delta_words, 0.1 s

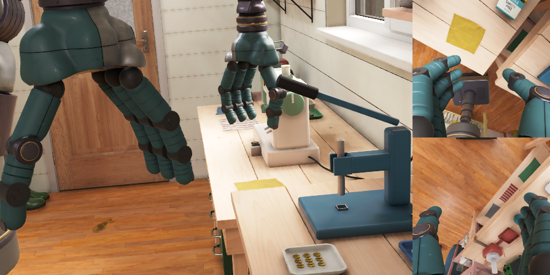R -166 258 757, 0 100 0, 78 0 63, 202, tips 0 -119 232, 37 116 235, 0 116 235, -37 116 235. L 108 389 1626, -2 100 -1, 58 0 -82, 104, tips 0 70 232, 37 -62 235, 0 -62 235, -37 -62 235. Camera 1411, -2 26 96, 100 8 0

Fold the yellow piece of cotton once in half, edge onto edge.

R right 0 L right 5 down 30 away 37 tipaway 1 ccw 15 close 12t500489499i500507499m500507499r500507499
